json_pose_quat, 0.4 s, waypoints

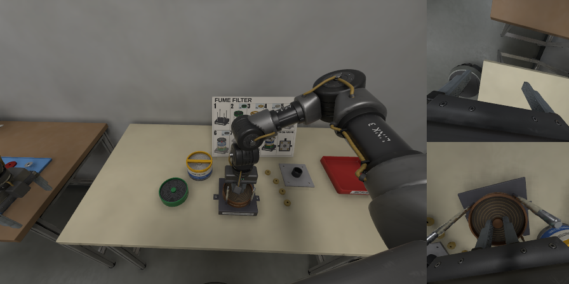R 449 -197 923, 0 0 -100, 27 96 0, 23. L 501 470 1012, 0 0 -100, 96 -28 0, 110. Base. Camera 130 -19 1520, 70 -17 -69, -24 -97 0
{"right": {"position": [0.449, -0.197, 0.923], "rotation": [0.000, -0.138, -0.990, 0.003], "gripper": 0.023}, "left": {"position": [0.501, 0.470, 1.012], "rotation": [0.001, -0.801, -0.599, -0.002], "gripper": 0.110}, "base": [0.000, 0.000, 0.000]}

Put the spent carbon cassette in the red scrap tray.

{"right": {"position": [0.450, -0.197, 0.934], "rotation": [0.000, -0.138, -0.990, 0.002], "gripper": 0.012}}
